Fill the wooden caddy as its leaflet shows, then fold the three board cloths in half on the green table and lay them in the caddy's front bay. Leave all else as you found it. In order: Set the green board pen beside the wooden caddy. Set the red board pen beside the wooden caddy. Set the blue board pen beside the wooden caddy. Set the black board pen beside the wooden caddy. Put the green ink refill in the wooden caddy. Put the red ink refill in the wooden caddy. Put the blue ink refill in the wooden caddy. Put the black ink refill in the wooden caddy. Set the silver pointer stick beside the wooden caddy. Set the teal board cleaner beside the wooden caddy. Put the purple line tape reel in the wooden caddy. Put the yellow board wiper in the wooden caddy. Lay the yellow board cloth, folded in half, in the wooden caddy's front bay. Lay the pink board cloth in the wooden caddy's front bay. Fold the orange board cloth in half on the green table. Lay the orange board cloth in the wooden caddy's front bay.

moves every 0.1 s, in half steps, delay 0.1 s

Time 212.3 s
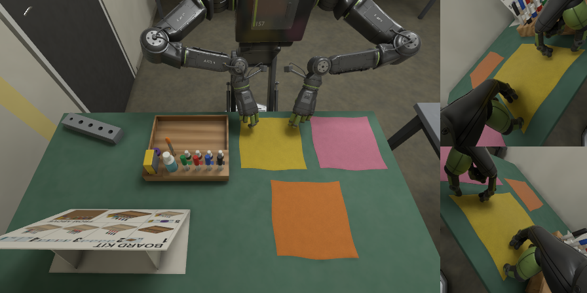C559 R526682394500600500536500407040t515519624i523574625m507574625r490540566l478539560e443613421 L573682393500600500539500592040t515481625i524426626m506426625r490460566l479461560e659625427

hold
L499500502
R500500503
R500504503 L499504502
R500508503 L502506501
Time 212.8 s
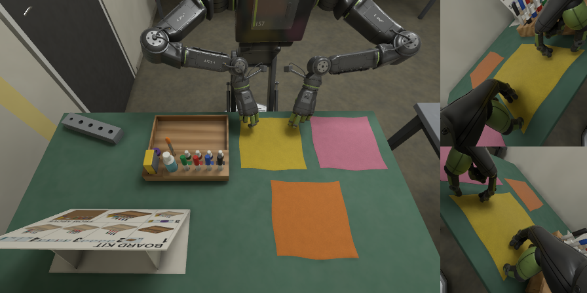C559 R526682394500600500536500407040t515519624i523574625m507574625r490540566l478539560e443613421 L573682393500600500539500592040t515481625i524426626m506426625r490460566l479461560e659625427

R500508500 L500508503
R500508500 L500510503
R500508503 L499508502
R500508503 L499506502
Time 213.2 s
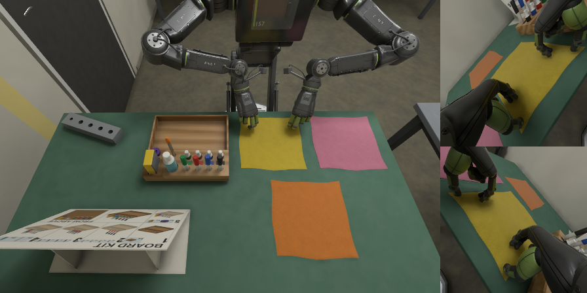C559 R526685394500600500536500407040t515519624i523574625m507574625r490540566l478539560e443614421 L573685394500600500539500592040t515481625i524426626m506426625r490460566l479461560e658626427

L499504502
R499502502
L502500501
hold
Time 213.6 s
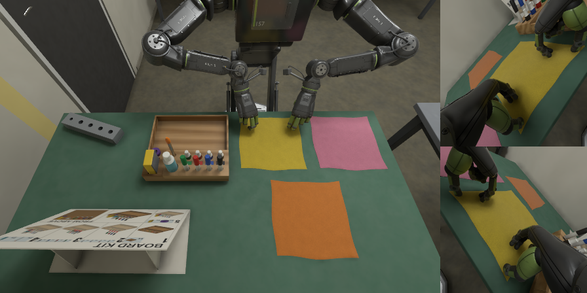C559 R526686394500600500536500407040t515519624i523574625m507574625r490540566l478539560e443615421 L573686393500600500539500592040t515481625i524426626m506426625r490460566l479461560e658627428

hold
L499498502
hold
R499502502m499501500 L499500502
R499504502 L500502503
L500502503
hold
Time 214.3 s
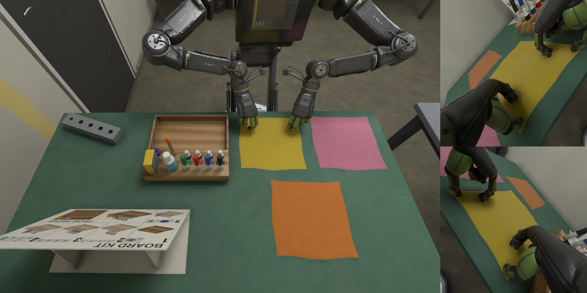C559 R526686394500600500537500407040t515519624i523574625m506574625r490540566l478539560e443615421 L573686394500600500539500592040t515481625i524426626m506426625r490460566l479461560e658627428

hold
R501504498t500505500i500496500m500496500 L498500499t500494500i500506500m500505500
R502504497e504498495 L498502496
R501504496t500502500i500496500m500496500e505492494 L498502493i500506500m500505500
R502504494t500501500i500496500m500495500e500498497 L498502493t501498499i499506499m500505500
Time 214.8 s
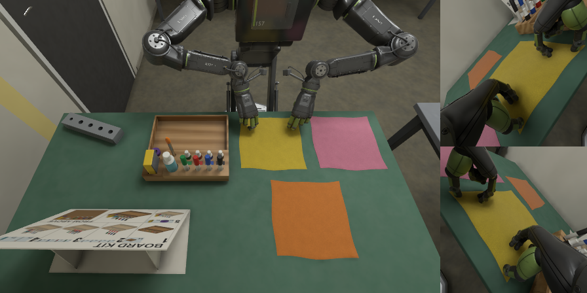C559 R526686394500600500536500407039t515518625i523572625m506572625r490540566l478539560e444615420 L572686393500600500539500592036t514481625i524430626m506430625r490460566l479461560e658627427

R502504494i500496500 L498502493i499506499m500505500
R502504494i500496500m500495500 L498502493i500506500m500505500
R502504494t500503499i500496500m500495500 L498502493t500498500m500505500
R502504494i500496500m500495500 L496502495i500504500m500505500
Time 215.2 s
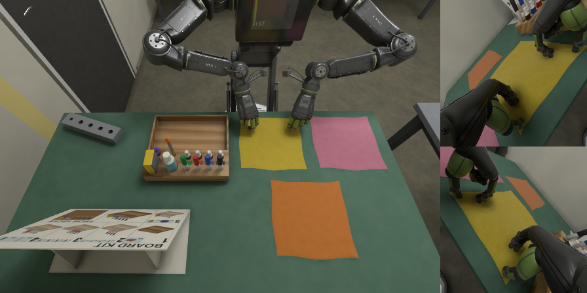C559 R527686392500600500536500407038t515514625i523567625m506567625r490540566l478539560e444614420 L572686392500600500539500592031t515482624i524437625m506436625r490460566l479461560e657627427

R502504494i500496500m500495500 L496502495i500505500m500505500
R501504496t500502500i500496500m500495500 L496502495i500505500m500505500
R501502496i500497500m500496500 L498502493i500505500m500505500
R501502496i500497500m500496500 L496502495i500505500m500505500
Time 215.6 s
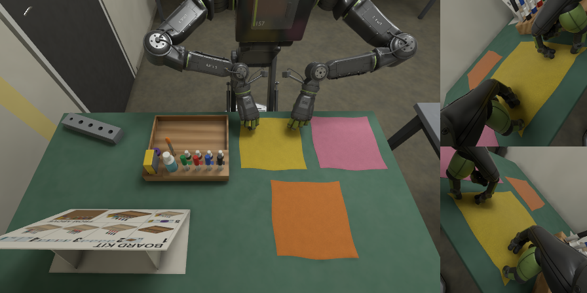C559 R527686391500600500536500407032t515514624i523561625m506561625r490540566l478539560e445614419 L571686391500600500539500592027t514484625i524442625m506442625r490460566l479461560e657627426

Ri500497500m500495500 Li500505500m500505500
Ri500497501 Li500505500m500505500
Ri500497501m500495500 Li500506500m500505500
R499504502i500496500m500495500 L500502503i500506499m500503500
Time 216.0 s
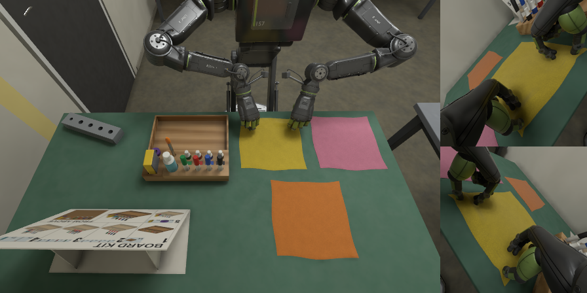C559 R528686390500600500537500407028t515515624i523557625m506557625r490540566l478539560e445614419 L571686390500600500539500592020t514483625i524448626m506446626r490460566l479461560e656627426

Ri500494500m500495500 Lt501489499i499503499m500504498l500500499
R499504504i500494500m500495500 Lt502478496i497507497m499509495r500500497l500500498
Ri500493499m500495500 Lt503469491i496511495m499514492l500500497
Ri500499499m500495500 Lt503470490i497510495m499512494r500500497l501500497
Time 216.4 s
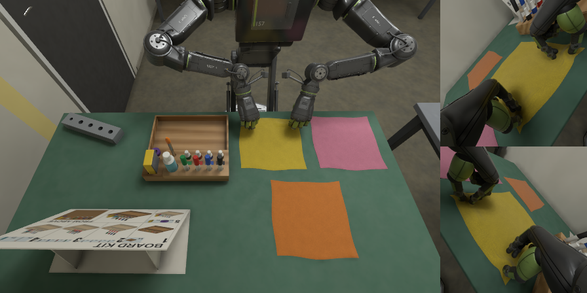C559 R527686390500600499536499407020t515516624i524553626m506550626r490540566l478539560e445614419 L571686390500600500539500592000t516467623i521459622m505453623r490460564l479461558e656627426

Rt501515498i498492497m500496497r500500499l500501499 Lt502477491m500511495r500500497
Rt502526494i497489495m499491494r500500497l501500497 Li498507496r500500497l501499497
Rt503533491i496485494m499488492l501501497 Lt502477491m500511494r500500497
Rm499491495r500500497 Lt502476491i498508496m499512494r500500497l500500498
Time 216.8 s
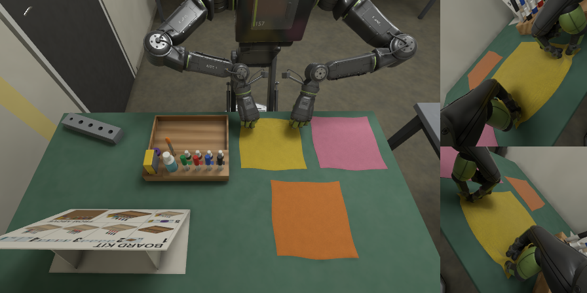C559 R527686390500600500536500407000t515530622i522544623m505544622r490540564l479539558e445614419 L571686390500600499539500592000t516466623i521458623m506454623r490460561l479460555e656627426

Ri497490495m499491496r500500497l501500498 Lr500499497l500500498
Rt503524492i498489494m499490495r500500497l500500498 Ll500500498
Rr500500497l500500498 Lt502477491r500499498l500499498
Rt503525491i496490495r500500497l500500498
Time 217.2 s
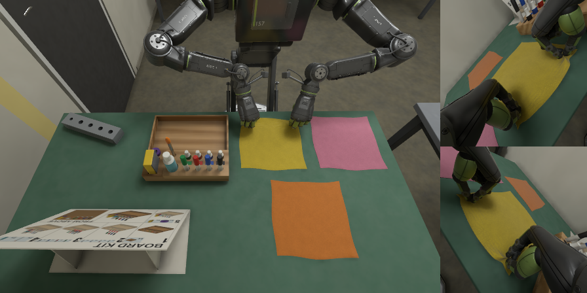C559 R528686390500600500536500407000t515531623i523543623m506544623r490540561l479540555e445614419 L571686390500600499539501592000t516465623i521457623m506455624r490459558l479460552e656627426

Rt503526491i496491496l500501498 Lr499499499l500499499
Rr500501497l500501498 Ll500499499
R499500502l500501498 L500500503r500499499
R499498502t503527490 L500498503r500498499
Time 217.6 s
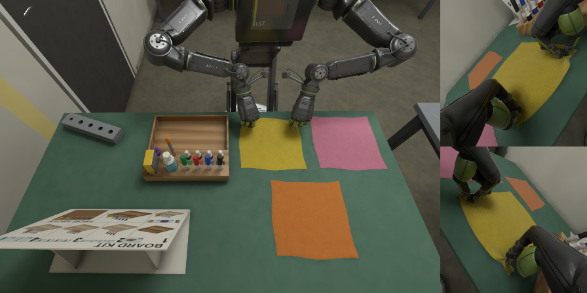C559 R528686390500600500537500407000t515531623i522543623m506544624r490540558l478541552e445614419 L571686390500600499539501592000t516465623i521457623m506455624r490458557l478459551e656627426

R500492500r500501499l500501499 L502492501t502476490
R500484497 L500484500
R500478497r499502499 L500478497
R501476496 L500476497
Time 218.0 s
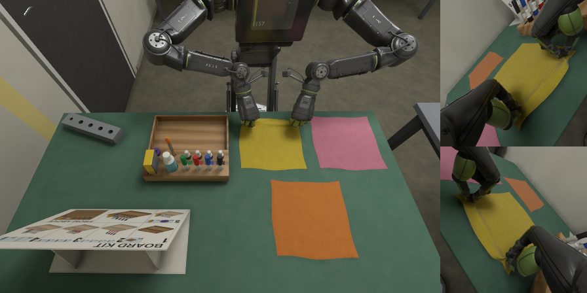C559 R527683389500600500536500407000t515532623i522543623m506543623r490542556l478542551e445613419 L571683389500600500539500592000t516464623i522457623m506455624r490457556l478459551e657626425

R499476494 L500474493
R500474493 L499474492
R501478491 L499478492
R500482493e504480495 L500482493
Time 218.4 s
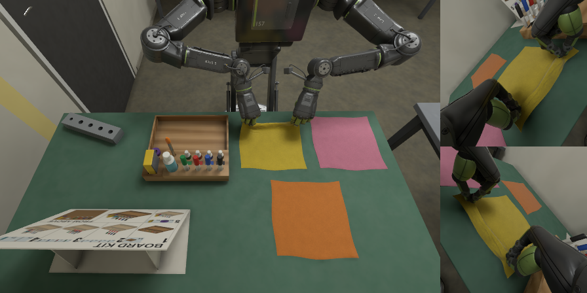C559 R527678388500600500536500407000t515535623i522541622m506544623r490543556l478542551e445610419 L571678387500600500539500592000t516464623i522457623m506455624r490457556l478459551e657623424

R499486494e500482497 L501486496
R500490497e497494500 L500490497
hold
hold
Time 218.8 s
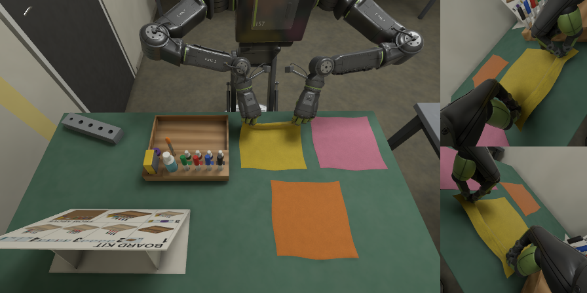C559 R527676386500600500536500407000t515535623i522541622m506544623r490543556l478542551e445608418 L571677386500600500539500592000t516464623i522457623m506455624r490457556l478459551e657622424

hold
R501496498 L501496498502500501500
R500492493503500500500 L499492494503500500500
R501486486506500499500 L499486487504500501500
R498482479507500500500 L498480479507500500500
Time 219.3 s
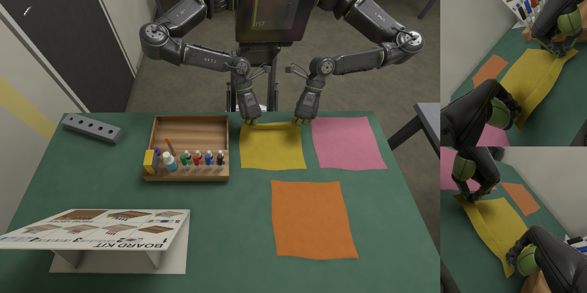C559 R527675385500600501536501407000t515535623i522541622m506544623r490543556l478542551e445607418 L571676385500600501539499592000t516464623i522457623m506455624r490457556l478459551e656621423

R497478473507500500500 L499476474507500500500
R498474469508500499500 L497474470508500499500
R499476467510500500500 L496476468510500500500
R499480464510500500500 L498478466510500500500
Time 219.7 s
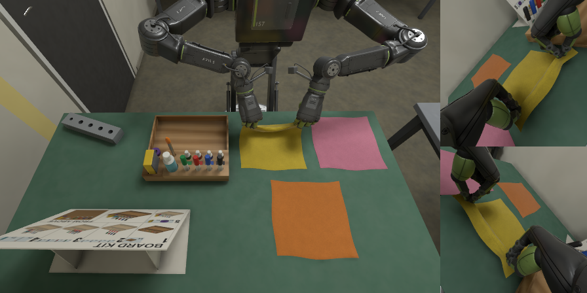C559 R527671379500600508536507407000t515535623i522542623m506544624r490543556l478542551e445603417 L571671379500600508539493592000t516464623i522457623m506455624r490457556l478459551e655618421

R497484463510500500500e514480491 L499482464510500500500e493492490
R498486462510500500500 L498488462512500501500e483482483
R498492462513500499500 L498494462514500501500e475486480
R498500462517500500500 L497498463516500499500e473496480
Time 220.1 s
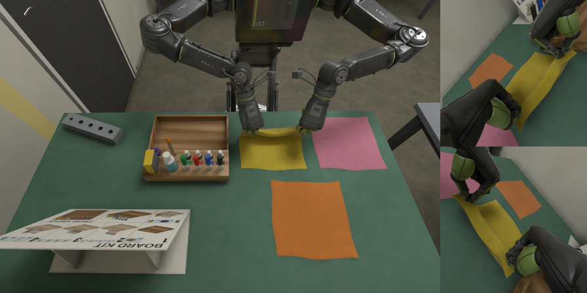C559 R527668371500599516536515408000t515536623i522542623m506544624r490543556l478542551e448599415 L570668370500599517539485591000t516464623i522457623m506455624r490457556l478459551e651614417

R498504462518500499500 L499504464518500499500e466500478
R497510463520500500500 L499508464520500500500e468498479
R497512463520500500500 L498512466519500501500e464502479
R498516466518500499500 L498518466517500500500
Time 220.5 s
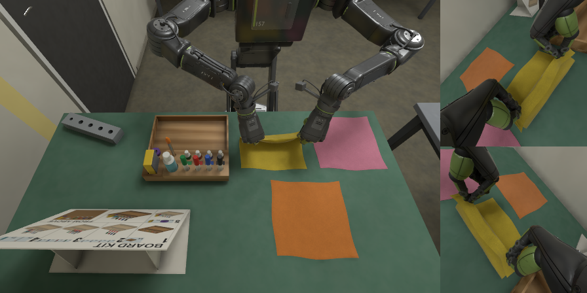C559 R526670362500595531537529412000t515536623i522542623m506544624r490543556l478542551e454599412 L570670363500595531539471588000t516464623i522457623m506455624r490457556l478459551e645613412

R499520467517502500500 L499520467518500499500
R499522467517500500500 L498522469518500499500
R498520472516500499500 L498520472514500501500
R498516476513500499500 L499518477512500501500
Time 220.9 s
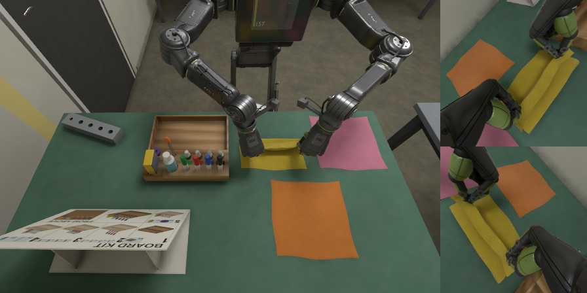C559 R526674355501590544537541416000t515536623i522543623m506544624r490543556l478542551e463604407 L570674355501590545539459582000t516464623i522457623m506456624r490457556l478459551e635615408

R499512484507500500500 L499512487508500499500
R500506493504500501500 L499506494506500499500
R501500498 L500500497
R502498501 L500498500
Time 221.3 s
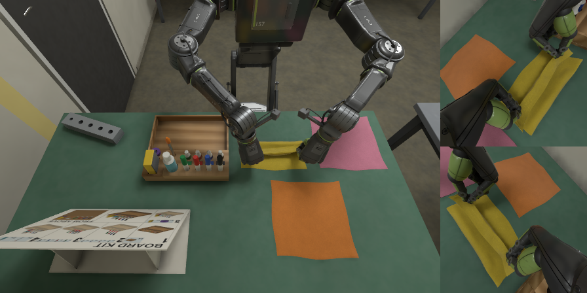C559 R526677352501587550536546419000t515536623i522543623m506544624r490543556l478542551e469608405 L570677352501587550539454580000t516464623i522457623m506456624r490457556l478459551e629617406

hold
R499498502
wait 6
Rt503521492 Lt502478491
Rt502515495i499498499m499497497r500500501l500499501 Lt501484494i500502499m500504496r500501501l500500501
Rt501499500i502514503m500513501r500499504l500500503 Lt500500499i503487502m501487500r500502504l501501505
Rt500485502i503527503m501525502r500498508l501498507 Lt499514502i502473503m500475502r500501506
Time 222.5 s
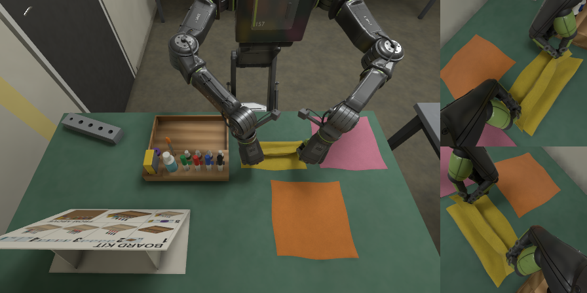C559 R526677352501587550536546419000t516537623i522544624m506545624r490542557l478541552e469608405 L570677352501587550539454580000t516464623i522455624m507455624r490457557l478459551e629617405

Rt499481502i501528501m500528501r500499505l501498505 Lt498519502i502476502m500478501r500502508l501502506
Ri500520499l500499503 Lt499515502i500485500m499481501
Rt500494500r500500502l500500502 Li499491499m500491500l500501503
Rm500502500 Li499495499r500500502
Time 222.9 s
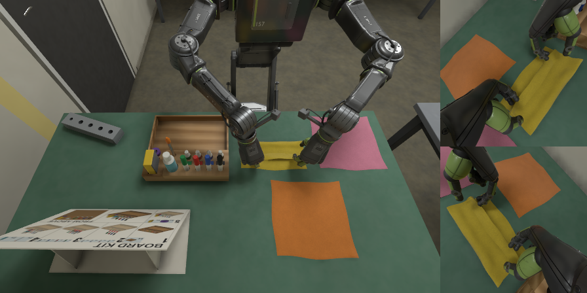C559 R526677352501587550536546419036t515521624i524571626m506573625r490541563l478539557e469608405 L570677352501587550539454580034t515479624i525431626m507431625r490460564l479461558e629617405

Rr500500502 Lr500500501l500500501
Rr500500502l501500501
hold
Rr500499501
hold
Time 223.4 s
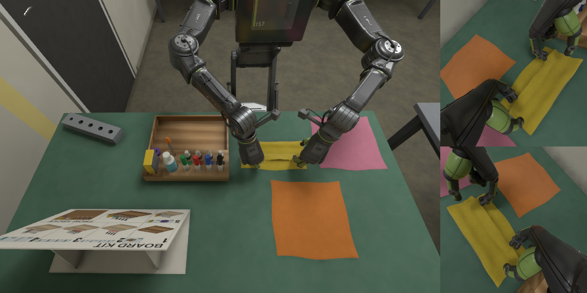C559 R526677352501587550536546419040t515519624i524574626m506575625r490540566l479539559e469608405 L570677352501587550539454580040t515481625i524426625m506426625r490460566l479461559e629617405

R500496500 L500496500
R500492497 L500492497
R500484490497500500500 L500484490496500499500
R501478486494500501500 L501478486494500501500
R501470486493500500500 L499470487493500500500
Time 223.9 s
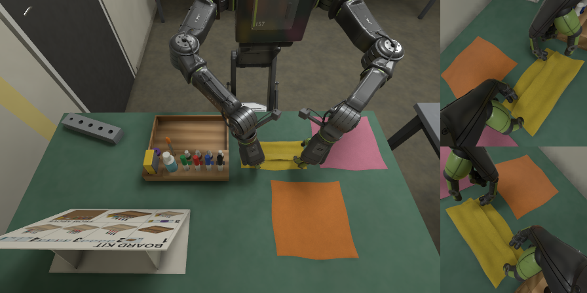C559 R526675350500588548536545418040t515519624i524574626m506575625r490540566l479539559e470607405 L570675350501588548539455581040t515481625i524426625m507426625r490460566l479461559e628616405

R500466490493500500500 L500464490493500500500
R498466496490500500500 L501464496490500500500
R500468503484500501500 L502468501484500501500
R501472508482500501500e473474510 L501472508480500500500
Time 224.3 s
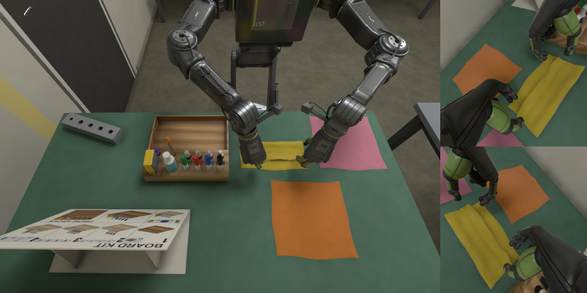C559 R526668347500591542536539415040t515519624i524574626m506575625r490540566l479539559e469604405 L570668348501591542539461583040t515481625i524426625m507426625r490460566l479461559e629613405

R501476513480500500500e472472512 L502476514480500500500
R503476517480500500500e469476515 L503474517480500500500
R503474520480500500500 L501472518480500500500
R502468521481500499500 L501468518480500500500
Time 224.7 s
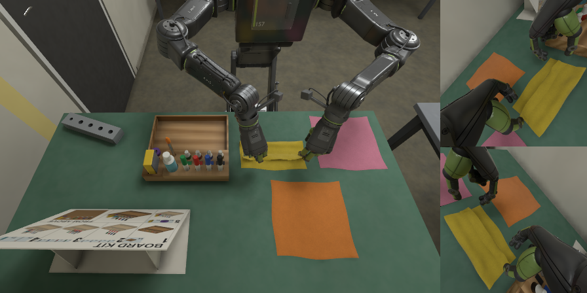C559 R526663349500596528536526410040t515519624i524574626m506575625r490540566l479539559e462598408 L570663350501596528539474589040t515481625i524426625m507426625r490460566l479461559e637610408

R501468523481500499500 L504470522480500500500
R502470521482500501500 L502472521482500501500
R503474517484500501500 L501474518484500501500
R502482511488500499500 L502480511490500500500
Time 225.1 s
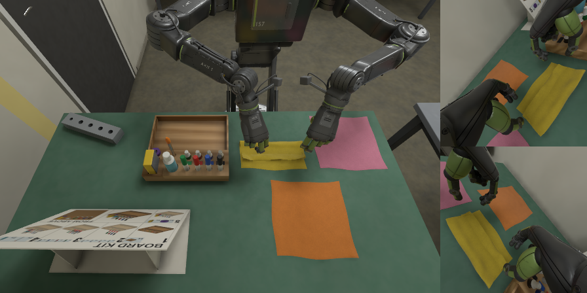C559 R527656353500599512536511408040t515519624i524574626m506575625r490540566l479539559e455593412 L570656354500599512539489592040t515481625i524426625m507426625r490460566l479461559e645608412

R501488508493500500500 L501488508493500500500
hold
L500496503
hold
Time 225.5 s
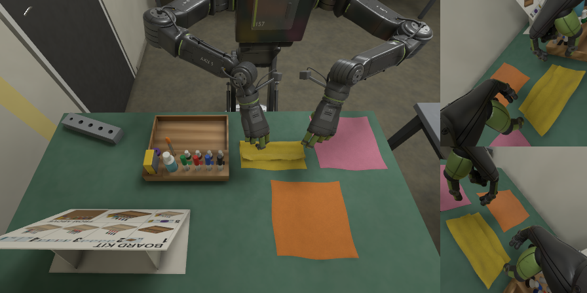C559 R527655354500600509536508407040t515519624i524574626m506575625r490540566l479539559e454592413 L571655354500600508539492592040t515481625i524426625m507426625r490460566l479461559e646607413

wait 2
R500496503
hold
Re502502501 Le498506499
hold
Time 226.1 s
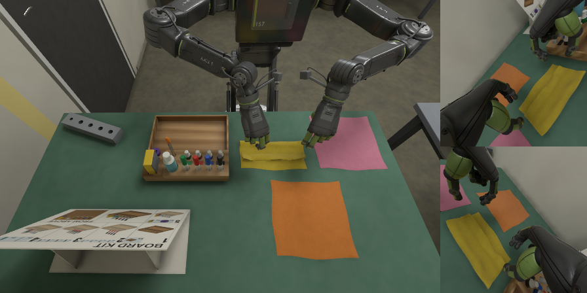C559 R527655354500600509536508407040t515519624i524574626m506575625r490540566l479539559e454592413 L571655354500600509539492592040t515481625i524426625m507426625r490460566l479461559e646607413

Re500512500 Le498514496
R499494502e499516502 L499492502e498514499
Re500518503 Le497516498
Re502516501 Le498516496
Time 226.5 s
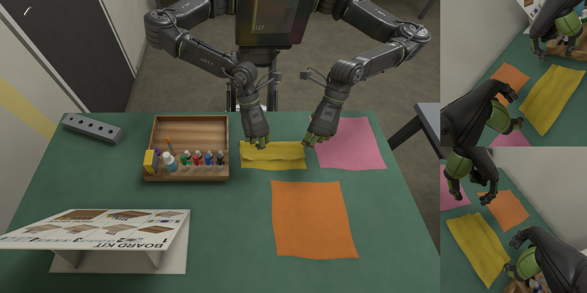C559 R527655354500600509536508407040t515519624i524574626m506575625r490540566l479539559e453594413 L571655354500600509539492592040t515481625i524426625m507426625r490460566l479461559e646610412

Re502518501 Le497518498
Re502518501 Le497516498
Re503520502 L500498503e497518498
Re503522502 Le497520498
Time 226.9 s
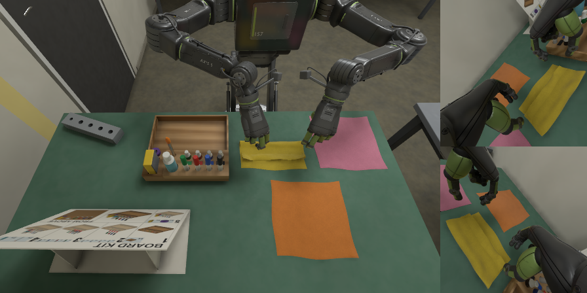C559 R527655354500600509536508407040t515519624i524574626m506575625r490540566l479539559e453598414 L571655354500600509539492592040t515481625i524426625m507426625r490460566l479461559e646613412

Re503524502 Le495522496
Re503524502 Le494520498
Re503524502 Le494522498
Re504524501 Le494522498
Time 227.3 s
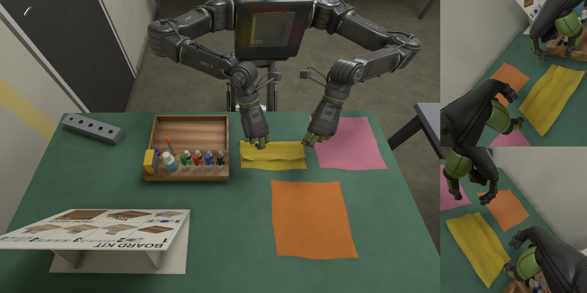C559 R527655354500600509536508407040t515519624i524574626m506575625r490540566l479539559e454603415 L571655354500600508539492592040t515481625i524426625m507426625r490460566l479461559e645617412

R500496500e506522502 Le494518498
Re506522502 Le494520498
R500498503e506524502 Le494522498
Re506524502 Le494522498
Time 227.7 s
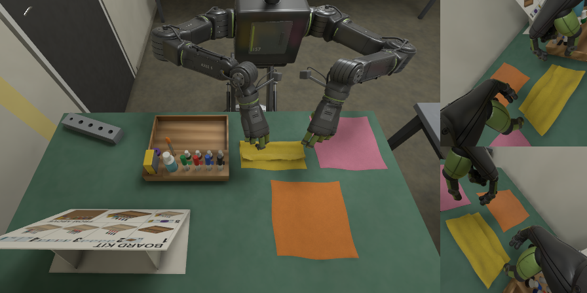C559 R527655354500600509536509407040t515519624i524574626m506575625r490540566l479539559e454608415 L571655354500600508539492592040t515481625i524426625m507426625r490460566l479461559e644622412

Re506524502 Le493520500
Re506524502 Le491520499
Re508524503 Le491522499
Re506520502 L500500503e493518500
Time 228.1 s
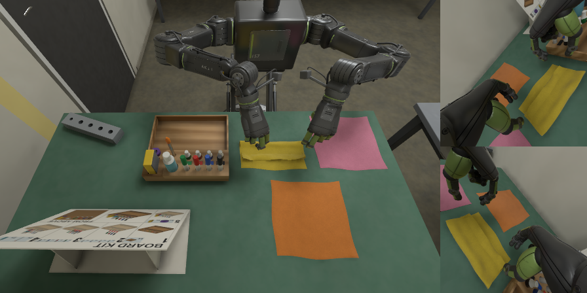C559 R527655354500600509536508407040t515519624i524574626m506575625r490540566l479539559e456614416 L571655354500600508539492592040t515481625i524426625m507426625r490460566l479461559e642628411

Re506516502 Le496514499
R500500500
Re503510500 Le496508499
hold
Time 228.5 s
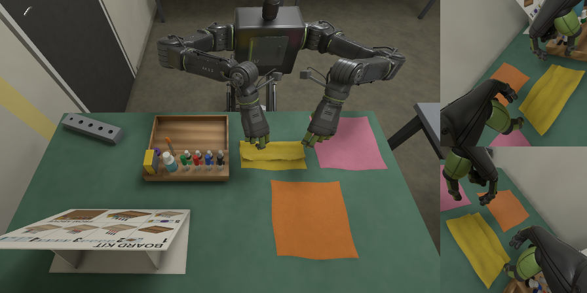C559 R527655354500600509536508407040t515519624i524574626m506575625r490540566l479539559e456616416 L571655354500600509539492592040t515481625i524426625m507426625r490460566l479461559e642629411

hold
R500496503
hold
hold
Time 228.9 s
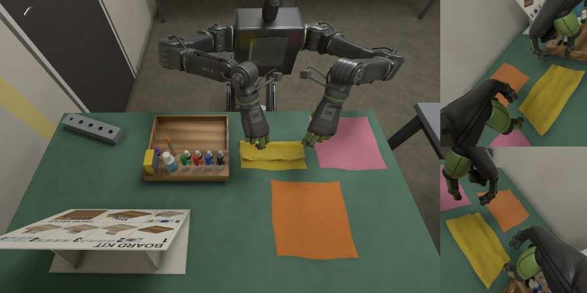C559 R527655354500600509536508407040t515519624i524574626m506575625r490540566l479539559e457617416 L571655354500600509539492592040t515481625i524426625m507426625r490460566l479461559e642630411

hold
R498506506497500500500i500499499 L500506507t500498500m500501500
R497514515497502500500t500507499i500495499m500497500r500500499 L499514514497498500500t501491499i500503500m500504499r500500499l500500499
R493526527497504500500t500503500i500498500r500501500 L500528524t500497500m500503500r499500500l501500500
R491538536494504501500t500509499i499496500m500496500r500500499l500500499 L502540534494496501500t500491498i500504499m500504499r500500499l500500499
